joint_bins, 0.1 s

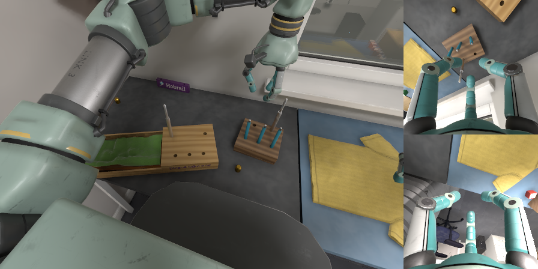R joints 126 66 -105 129 -107 117 -57, 347 -309 250, 0 0 -100, -17 -99 0, 44, tips 0 -30 147, 26 15 147, -26 15 147. L joints 105 9 -89 76 -117 119 116, 526 -3 247, 0 0 -100, 4 100 0, 36, tips 0 26 146, 23 -13 146, -23 -13 147. Torso joints 291. Base. Head 19 52. Camera 96 23 559, 58 21 -79, 33 -94 0

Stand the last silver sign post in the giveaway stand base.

128 128 128 128 128 128 128 79 128 128 128 128 128 128 128 128 128 126 114 125 102 129 127 117 65 128 128 128 128 128 128 128 128 128 128 128 128 128 128 128
